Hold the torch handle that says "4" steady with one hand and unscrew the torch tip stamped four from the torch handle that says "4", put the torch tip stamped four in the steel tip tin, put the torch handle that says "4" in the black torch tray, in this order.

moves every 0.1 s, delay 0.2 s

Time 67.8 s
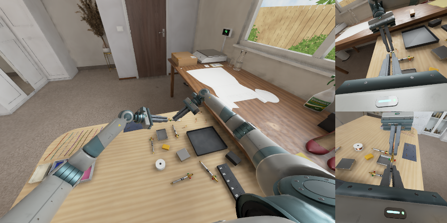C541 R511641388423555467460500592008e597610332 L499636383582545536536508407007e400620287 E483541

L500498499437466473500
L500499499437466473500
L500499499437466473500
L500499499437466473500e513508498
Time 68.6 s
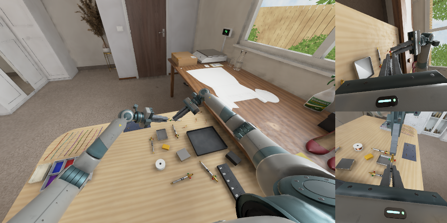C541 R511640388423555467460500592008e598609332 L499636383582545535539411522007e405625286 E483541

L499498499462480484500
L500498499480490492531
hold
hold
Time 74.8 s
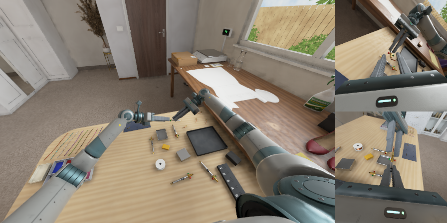C541 R511641388423555467460500592008e597610332 L499636383582545535557441443038e402622287 E483541

L499498499563534527500
L499499499563534527462
L499498499551528522500
L500499498532518513500
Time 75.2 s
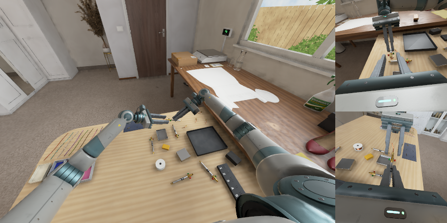C541 R511641388423555467460500592008e597610332 L499636383582544536534512407038e400620287 E483541

hold
hold
hold
L500499499500500500500
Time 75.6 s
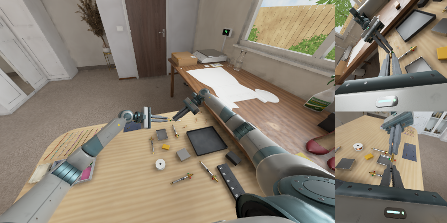C541 R511641388423555467460500592008e598610332 L499636383582544536506556417008e398619288 E483541

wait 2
L500499499481489492500e505504500
L500499498461479484500
L500499498445470477500
L500499498439467474500
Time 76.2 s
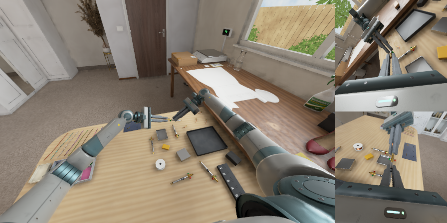C541 R511641388423555467460500592008e597610332 L499636383582544536507554416007e399619288 E483541

L500499499437466473500
L499499499437466473500
L500499499437466473500
L500499498437466473500
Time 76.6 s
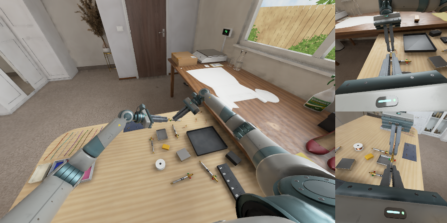C541 R511640388423555467460500592008e597609332 L499636383582545536545489411007e400621287 E483541

L500499498437466473500e512508498
L500499498437466473500
L500499499437466473500
L500499499437466473500
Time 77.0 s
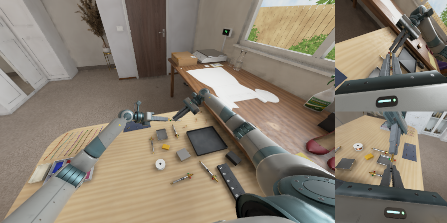C541 R511640388423555467460500592008e597609332 L499636383582545535556426464007e402623287 E483541

L500499499437466473500
L500499499437467473500
L500498499444470476500
L500498498462480484500
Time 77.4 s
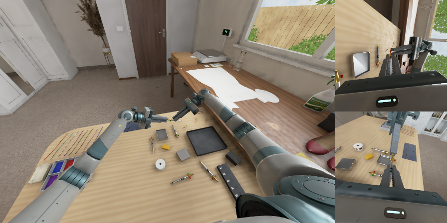C541 R511641388423555467460500592008e597610332 L499636383582545535529414541007e406626286 E483541

L500498498480490492531
hold
L500499499
hold
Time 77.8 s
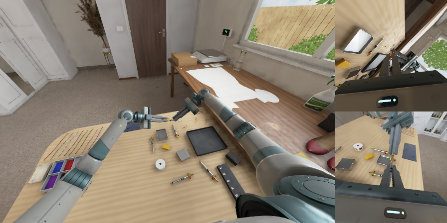C541 R511641388423554467460500592008e597610332 L499636383582545535497442582007e408627285 E483541

L500499499508504503500
L500499499526514510500
L500499499544523518500
L499499499557530524500
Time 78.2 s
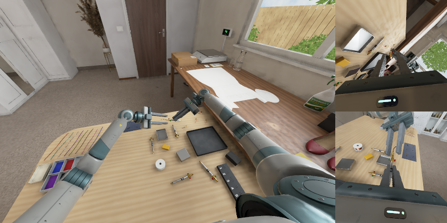C541 R511641388423555467460500592008e597610332 L499636383583545534497443582038e408627285 E483541

L499498499562533526500
L499498498563534527500e493494503
L499498499563534526500
L500499498563534526500
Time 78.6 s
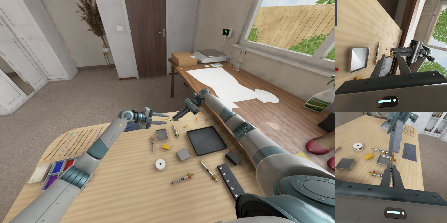C541 R511641388423555467460500592008e597610332 L499636383582545535532413537038e405625286 E483541

L499499499563534526500
L499499499563534526500
L499499499563534527500
L499499499564534527500
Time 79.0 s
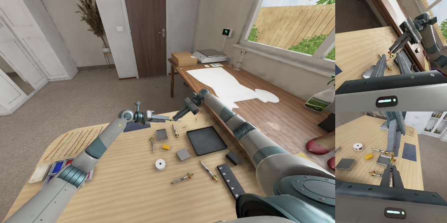C541 R511641388423555467460500592008e597610332 L499636383582545535556428460038e403623287 E483541

L500499499564535527500
L499499499563535526500
L499498499563534526462
L499499499551527521500
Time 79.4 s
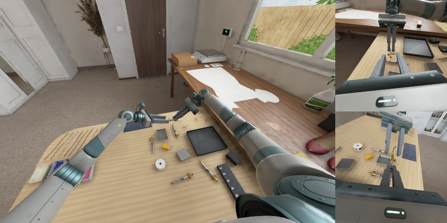C541 R511640388423555467460500592008e597610332 L499636383582545536543493410038e400621287 E483541

L500499498532517514500
L500499499515508506500
hold
hold
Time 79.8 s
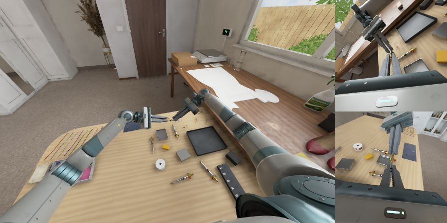C541 R511641388423555467460500592008e598610332 L499636383582544536508554416008e399619288 E483541

hold
hold
L500499498480489492500
L500499498461479484500
